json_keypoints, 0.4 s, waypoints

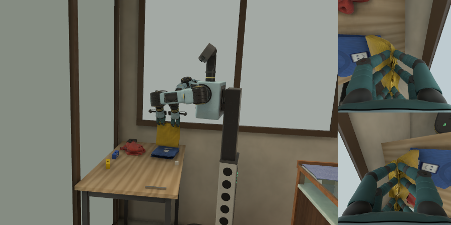R 333 -220 1037, 5 -52 -85, -7 85 -52, 0, tips 18 -4 131, 19 13 131, -19 20 129, -19 1 130. L 450 -213 1037, 5 -52 -85, 8 -85 52, 2, tips 19 4 130, 19 -14 131, -19 -16 129, -19 3 131. Base. Camera -223 1695 1450, 30 -94 -16, -95 -31 4
{"right": {"points": [327.1, -158.1, 1139.6, 333.5, -229.1, 1042.5, 332.1, -211.8, 1031.9], "thumb": [18.3, -3.5, 131.0], "index": [18.6, 13.1, 131.5], "middle": [-18.6, 20.4, 129.2], "ring": [-18.6, 1.0, 129.9]}, "left": {"points": [444.6, -150.4, 1139.5, 450.9, -221.8, 1042.6, 449.2, -203.4, 1031.4], "thumb": [18.8, 3.8, 130.0], "index": [18.6, -14.1, 130.6], "middle": [-18.6, -15.7, 129.4], "ring": [-18.6, 2.9, 131.1]}, "base": [0.0, 0.0, 0.000]}

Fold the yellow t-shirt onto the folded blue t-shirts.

{"right": {"points": [325.2, -181.9, 1126.4, 331.8, -260.2, 1035.1, 330.5, -244.0, 1023.4], "thumb": [18.3, 22.1, 113.4], "index": [18.6, -26.7, 104.4], "middle": [-18.6, -12.1, 111.9], "ring": [-18.6, 32.4, 103.2]}, "left": {"points": [442.9, -174.7, 1126.4, 449.9, -252.4, 1034.6, 448.4, -236.2, 1023.0], "thumb": [18.4, -19.2, 115.1], "index": [18.6, 22.7, 106.9], "middle": [-18.6, 18.2, 109.0], "ring": [-18.6, -31.4, 103.5]}, "base": [0.1, 0.1, 0.000]}
